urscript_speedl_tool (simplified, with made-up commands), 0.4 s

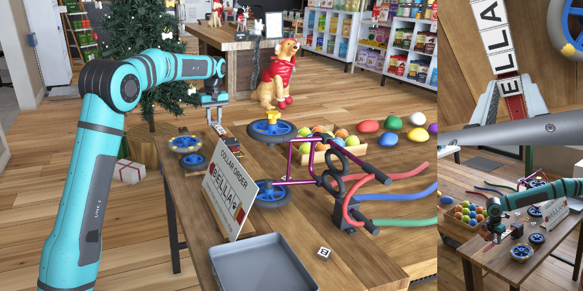R -26 511 1275, 0 100 0, -95 0 -30, 31. Camera 598, -1 44 90, 100 1 0

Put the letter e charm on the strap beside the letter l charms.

speedl(in_tool([0.009, 0.001, 0.000, 0.00, 0.00, 0.00]), a=5)
rq_move(255)
